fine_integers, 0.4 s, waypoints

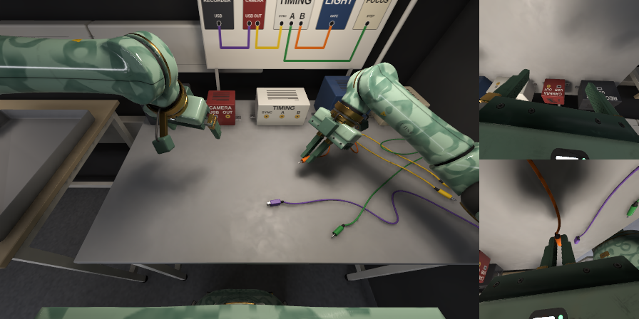R 473 -189 77, -26 46 -85, -87 -49 0, 10. L 496 112 158, 41 -10 -90, 26 97 1, 110. Base. Head 0 52. Camera 163 0 463, 61 0 -79, 0 -100 0
47331,-18916,7707,-24014,14109,6787,1013,49593,11207,15751,3544,26799,-687,11000,0,0,0,13,9092

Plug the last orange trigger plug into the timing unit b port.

50668,-20044,8089,-19076,19080,5223,0,49594,11205,15750,3542,26799,-682,11000,2,6,0,11,9092
